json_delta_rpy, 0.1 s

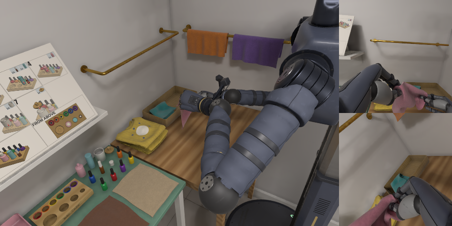R 531 -94 206, 79 53 -31, 50 -85 -20, 0, tips 16 37 123, 22 51 126, 4 44 124, -13 47 122, -27 49 109. L 456 58 326, 39 -67 -63, -91 -17 -39, 0, tips 16 -39 124, 23 -52 126, 6 -50 126, -13 -47 122, -27 -48 109. Base. Camera 95 819 858, 43 -70 -58, -88 -47 -8

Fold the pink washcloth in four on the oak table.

{"right": {"position": {"x": -0.4, "y": 1.6, "z": -1.7}, "rotation": {"roll": 1.7, "pitch": 0.5, "yaw": -0.2}}, "left": {"position": {"x": 1.0, "y": 0.3, "z": 2.5}, "rotation": {"roll": 0.5, "pitch": -0.4, "yaw": -0.6}}}
